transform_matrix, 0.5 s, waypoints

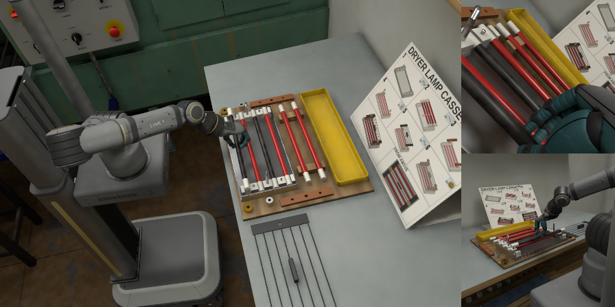R 417 -29 76, 2 0 -100, 99 10 2, 11, tips 13 28 105, 20 51 105, 5 51 106. Base. Camera 460 -816 1009, -6 63 -78, 99 -8 -13
matrix: -0.099 0.995 0.016 0.417 0.995 0.099 0.004 -0.029 0.002 0.017 -1.000 0.076; gripper: 0.011; thumb: 0.013 0.028 0.105; index: 0.020 0.051 0.105; middle: 0.005 0.051 0.106
base: 0.000 0.000 0.000

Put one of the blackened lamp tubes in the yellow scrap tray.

matrix: -0.099 0.985 0.144 0.525 0.995 0.098 0.017 -0.019 0.003 0.145 -0.989 0.131; gripper: 0.000; thumb: 0.014 0.041 0.100; index: 0.019 0.044 0.103; middle: 0.005 0.043 0.103
